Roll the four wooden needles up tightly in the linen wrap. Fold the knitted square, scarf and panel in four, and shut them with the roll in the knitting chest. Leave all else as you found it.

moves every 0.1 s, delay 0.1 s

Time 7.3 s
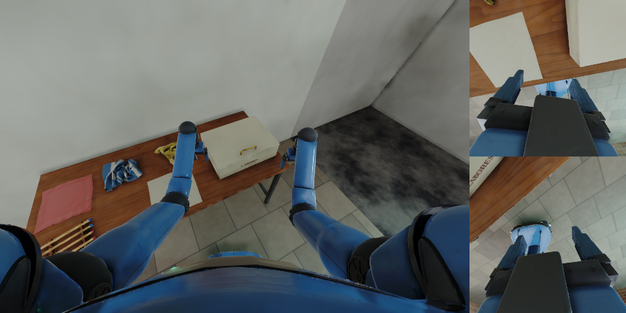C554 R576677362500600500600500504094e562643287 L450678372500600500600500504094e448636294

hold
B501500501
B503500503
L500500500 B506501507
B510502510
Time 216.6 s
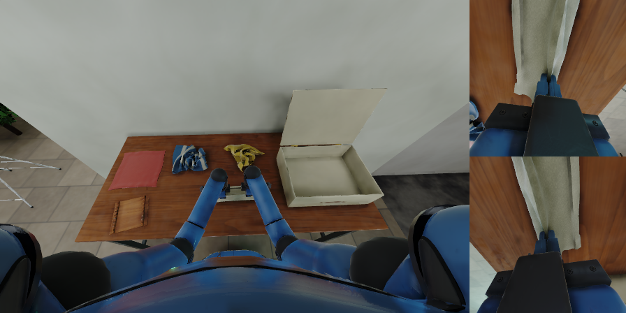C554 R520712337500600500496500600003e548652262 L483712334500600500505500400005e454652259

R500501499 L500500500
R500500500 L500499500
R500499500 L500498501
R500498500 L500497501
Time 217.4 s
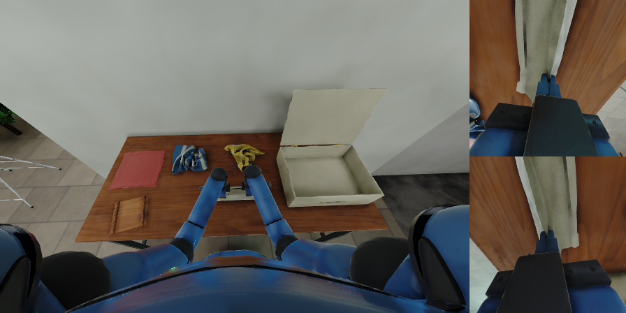C554 R520710337500600500496500600003e548652262 L483710334500600500505500400004e454652259

R500494500 L500494500
R500494500 L500494500
R500494499 L500494500
R500494499 L500494500
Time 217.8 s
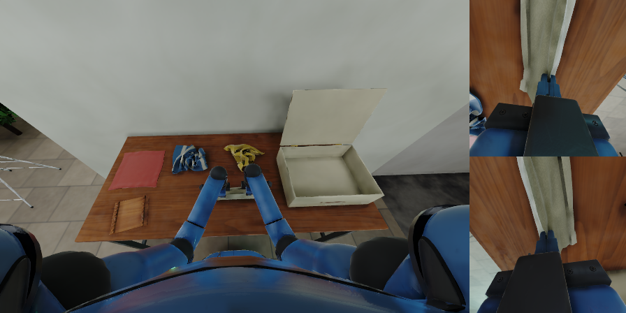C554 R520707337500600500496500600003e548652262 L483707334500600500505500400004e454652259

R500495500 L500495500
R500495500 L500495499
R500496500 L500496499
R500497500 L500497500
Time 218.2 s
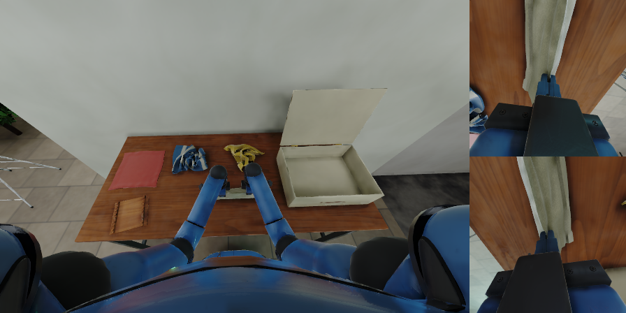C554 R520705337500600500496500600003e548652262 L483705334500600500505500400004e454652259

hold
hold
hold
hold
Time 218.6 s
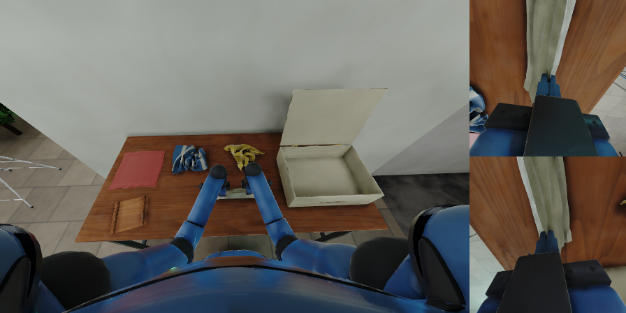C554 R520705337500600500496500600003e548652262 L483705334500600500505500400004e454652259

hold
hold
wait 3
R500501499 L500501499
R500502499 L500502499
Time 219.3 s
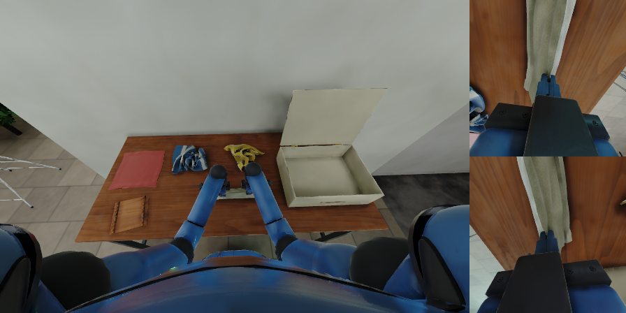C554 R520705337500600500496500600003e548652262 L483705334500600500505500400004e454652259

R500504499 L500504498
R500505498 L500505498
R500506498 L500506498
R500506498 L500506498
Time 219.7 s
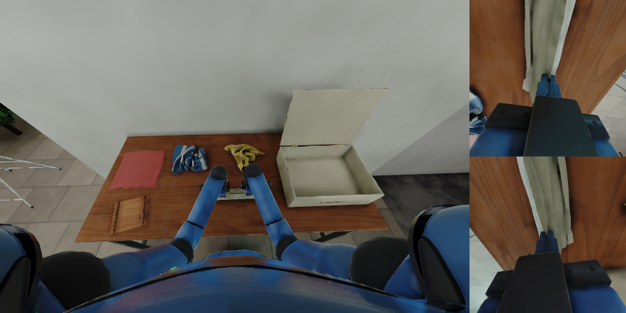C554 R520707336500600500496500600003e548652261 L483707333500600500505500400004e454652259

R500506498 L500507498
R500506497 L500507498
R501506497 L500505498
R501505498 L500504498
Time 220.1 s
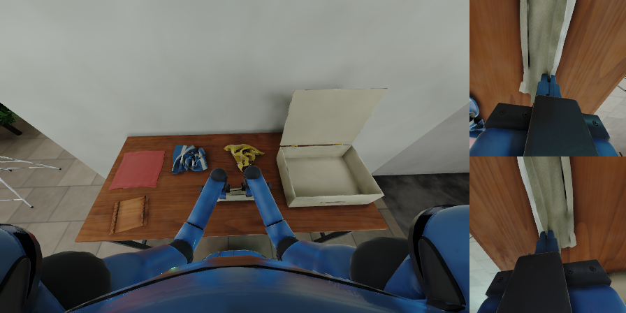C554 R520710335500600500496500600003e548653260 L483710332500600500505500400004e454652258

hold
R500501500500500500511 L500501499500500500510
R500501500 L500501500
hold
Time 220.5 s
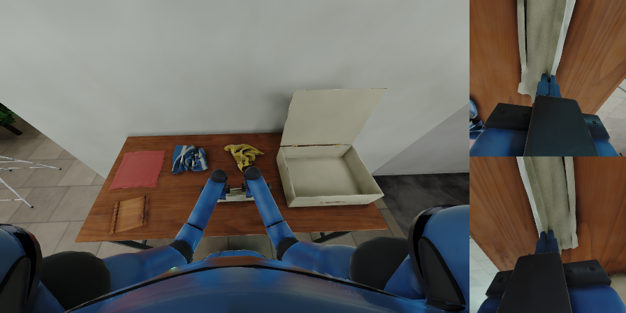C554 R520711335500600500496500600003e548653260 L483711332500600500505500400004e454652258

hold
hold
hold
hold
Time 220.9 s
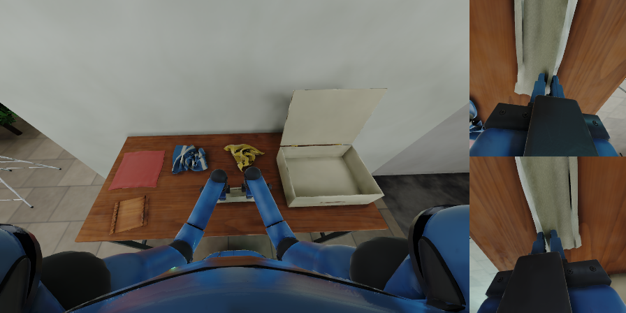C554 R520711335500600500496500600014e548653260 L483711332500600500505500400014e454652258

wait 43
R500500500500500500506 L500500500500500500506
hold
hold
hold
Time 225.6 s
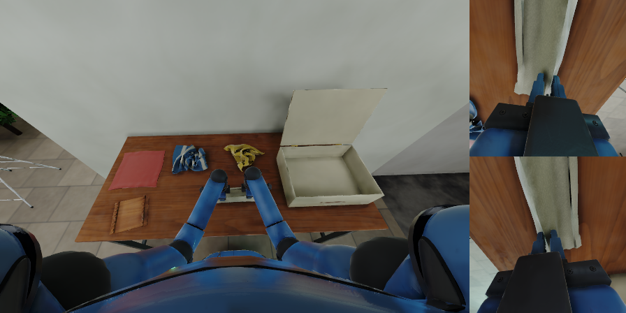C554 R520711335500600500496500600020e548653260 L483711332500600500505500400020e454652258

L500499499
hold
hold
hold
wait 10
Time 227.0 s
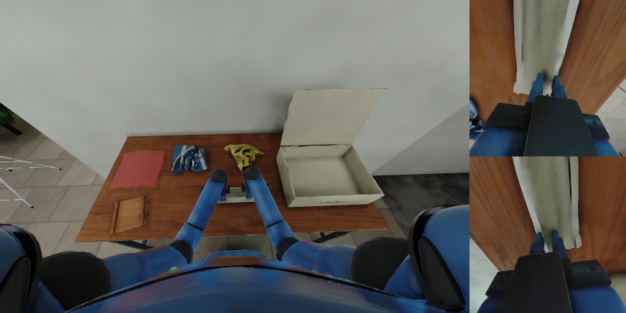C554 R520711335500600500496500600020e548653260 L483711332500600500505500400020e454652257

L500500500
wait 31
R500499499
R500497499 L500498500
R500496500 L500495500
R500493500 L500492500
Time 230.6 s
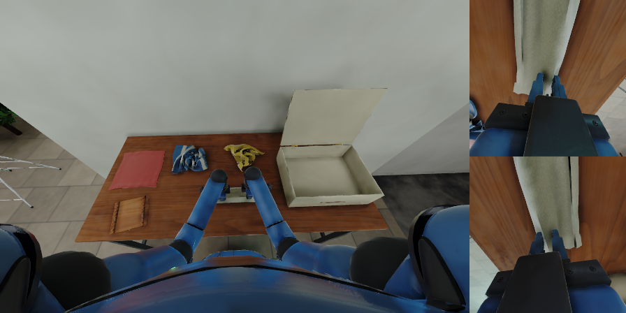C554 R520711335500600500496500600020e548653260 L483711332500600500505500400020e454652257

R500489500 L500489500
R500486502 L500487502
R499485506 L500485505
R499487511 L500487511
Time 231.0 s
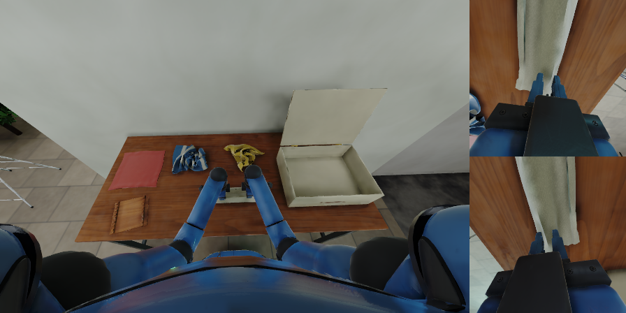C554 R520705336500600500496500600020e548652261 L483706333500600500505500400020e454652259

R499490516 L499491516
R500495519 L499495520
R500499521 L499498521
R499501519 L499500518
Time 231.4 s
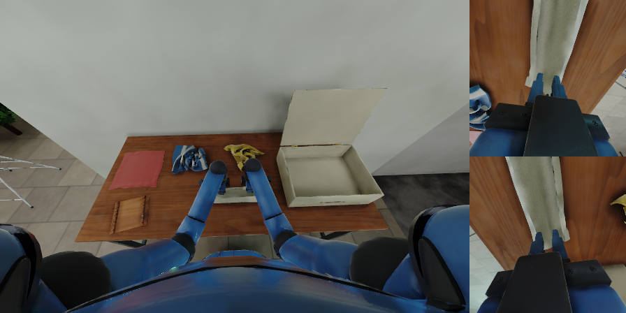C554 R520702343500600500496500600020e546651269 L483702340500600500505500400020e456650266

R499501514 L500501514
R500500507 L500501507
hold
hold
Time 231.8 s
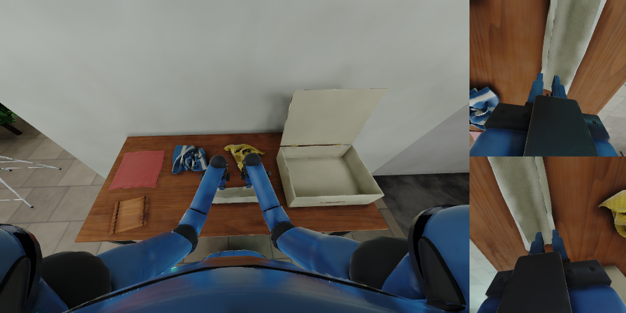C554 R520703348500600499496501600020e545649272 L483703345500600500505500400020e457649269

hold
hold
R499504503 L500503504
R499508507 L500508507
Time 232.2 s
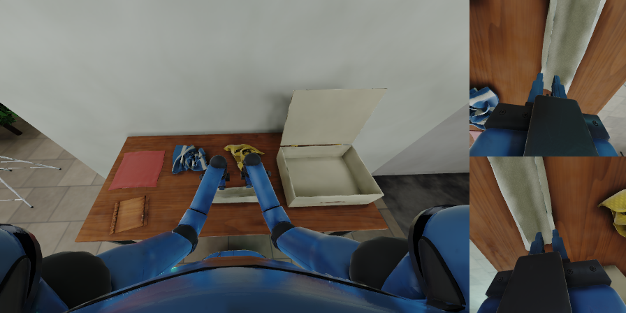C554 R520703348500600500496500600020e545649273 L483703345500600500505500400020e457648270

R500512510 L500512510
R500516512 L500515512
R500519509 L499518509
R500519505 L499519505
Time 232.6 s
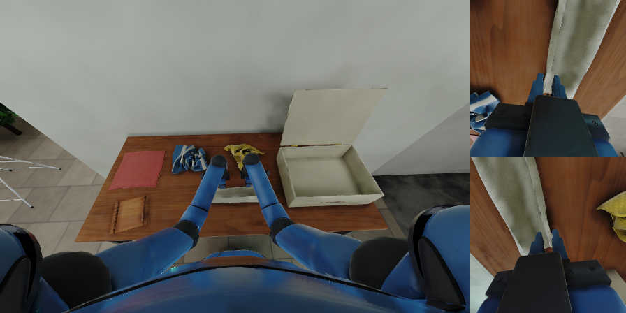C554 R519709352500600499496501600020e544648277 L483709349500600500505500400020e458647274

R500516502 L500516502
R500511500 L500512500
R500508500 L500508500
R500507500 L500506500
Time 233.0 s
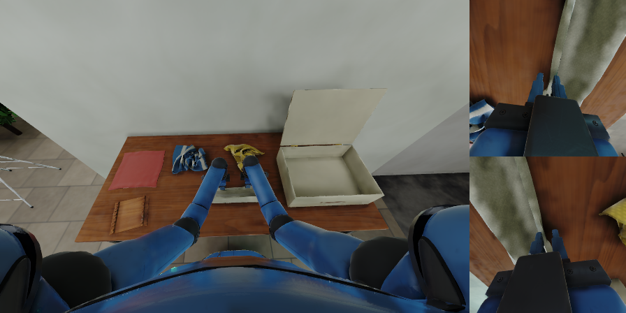C554 R520716353500600499496501600020e544647278 L482716350500600500505500400020e458646275

R500505500 L500505500
R500504500 L500504500
L500502500
R499500500
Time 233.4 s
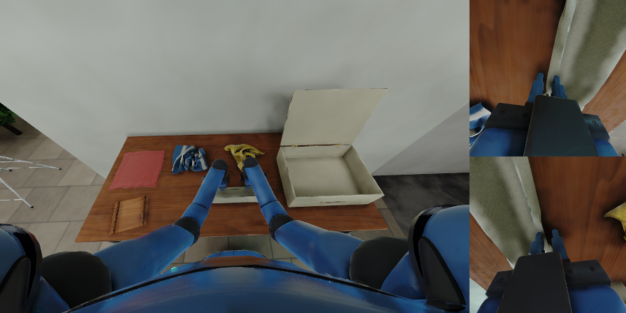C554 R519718353500600500496500600020e543647278 L482718350500600500505500400020e458646275

R500500499
L500500500
R500500500
hold
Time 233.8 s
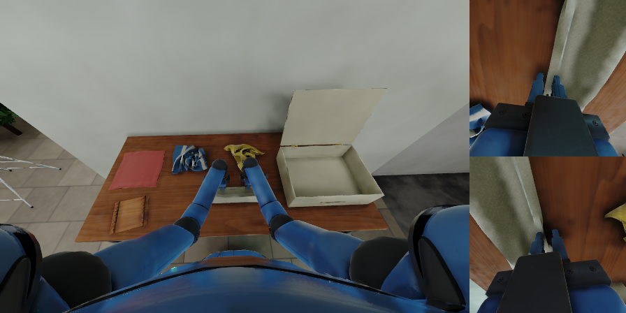C554 R519718353500600500496500600020e543647278 L482718350500600500505500400020e458646275

hold
hold
R500501500 L500501500
R500502500 L500502500
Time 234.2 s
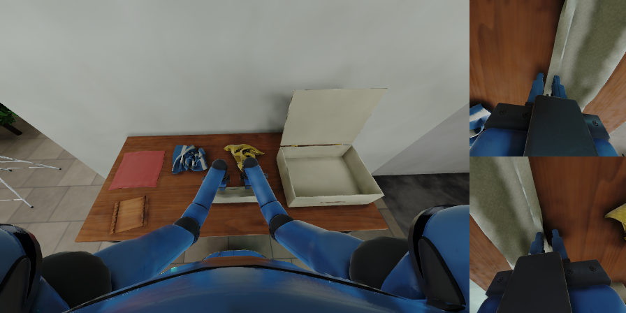C554 R519718353500600500496500600020e543647278 L482718351500600500505500400020e458646275

R500503500 L500502499
L500503500
L500503501
R500502502 L500503502
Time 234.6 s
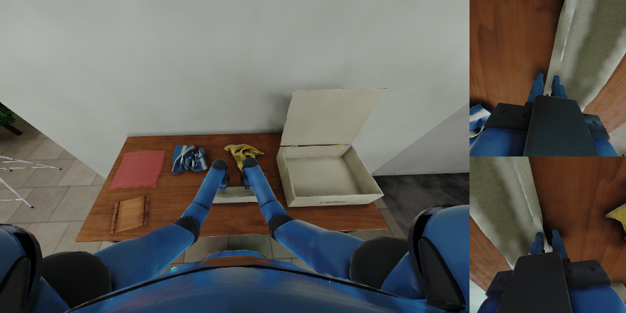C554 R519718354500600500496500600020e543647279 L482718351500600500505500400021e458646276

R500502503 L500503503
R500503505 L500502504
R500503506 L499502506
R500503507 L499502507
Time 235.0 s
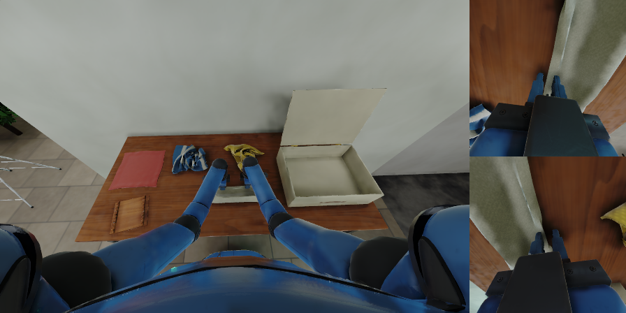C554 R519718356500600500496500600020e543646281 L482718353500600500505500400021e459645278

R500502507 L500503507
R500502507 L500503507
R500502508 L499502507
R500502508 L499502506
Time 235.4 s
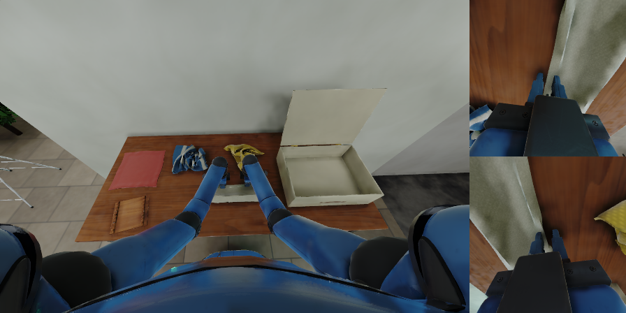C554 R519718358500600499496501600020e542644284 L482718355500600500505500400021e459644281

R500502507 L500502507
R500502506 L500502507
R500502507 L499502506
R500502507 L499502505
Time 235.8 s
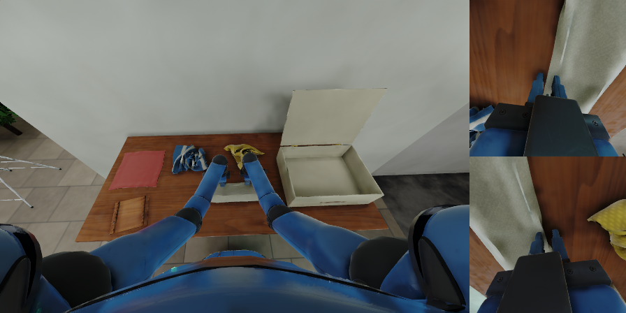C554 R519718361500600499496501600020e542643287 L482718358500600500505500400021e460642283

R500502505 L500502505
R500502504 L500502505
R500502504
L500502502
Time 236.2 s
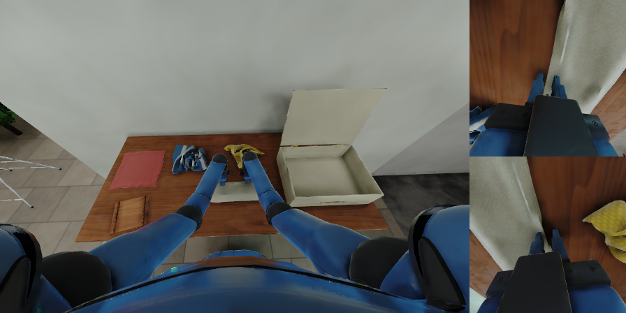C554 R519718363500600500496500600020e541642289 L482718359500600500505500400021e460641285

R500503501
hold
hold
hold
